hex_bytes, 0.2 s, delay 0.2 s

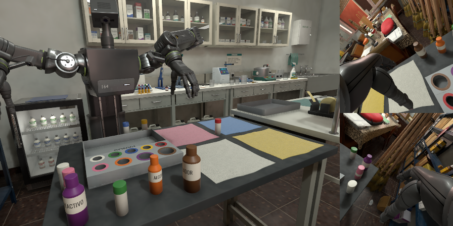R -417 97 457, 9 100 -2, 35 -5 -93, 81, tips 13 -10 103, 18 89 104, 3 90 105, -11 90 102, -24 88 86. L 36 90 662, 0 100 0, -60 0 80, 81, tips 13 10 103, 18 -89 104, 3 -90 105, -11 -90 102, -24 -88 86. Base. Camera 327, -1 23 97, 100 4 0

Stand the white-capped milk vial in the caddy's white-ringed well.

95085990C84C7DE713000800800800800800800800800800800800800800800800800800800800800800000800800800800800800800800800800800800800800800800800800
